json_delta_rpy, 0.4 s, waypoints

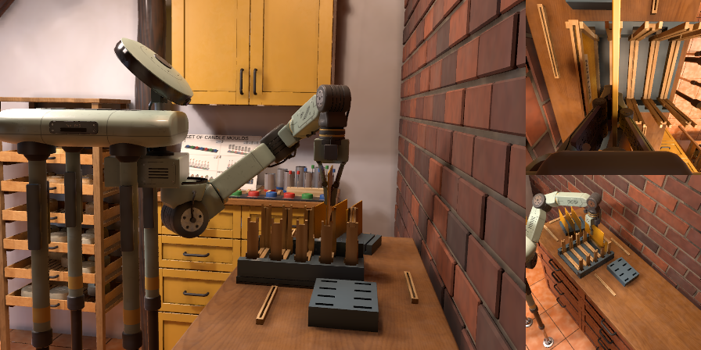R 615 -196 190, 0 0 -100, -98 18 0, 2. Base. Camera 439 -1553 411, 1 99 -12, 100 0 2

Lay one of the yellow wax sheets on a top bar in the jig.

{"arm": {"position": {"x": -0.1, "y": -0.3, "z": -59.6}, "grip": 0.00}, "base": {"forward": -0.1, "left": -0.1, "turn_left": 0.0}}
